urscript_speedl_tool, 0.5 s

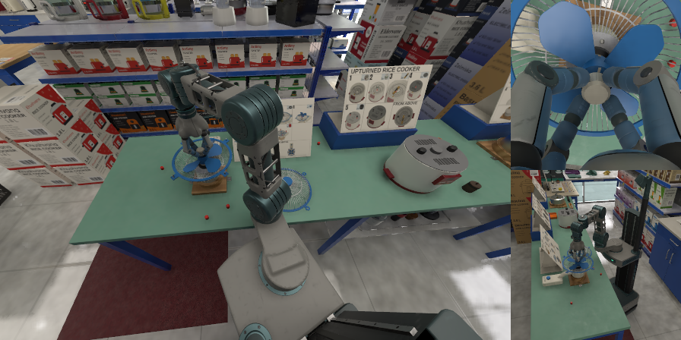R -221 475 494, 0 100 0, -44 0 -90, 28, tips 0 -23 159, 23 0 159, 0 24 159, -24 0 159. Base. Head -28 51. Camera 1550, 0 78 63, 100 0 0

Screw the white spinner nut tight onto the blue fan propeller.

speedl(in_tool([0.000, 0.001, -0.001, 0.00, 0.00, 0.49]), a=5)
rq_move(237)
set_thumb([0.000, 0.010, -0.009])
set_index([-0.023, 0.000, -0.016])
set_middle([0.000, -0.022, -0.015])
set_ring([0.020, 0.000, -0.014])
set_base([0.000, 0.000, 0.000])
set_head([0.00, 0.00])
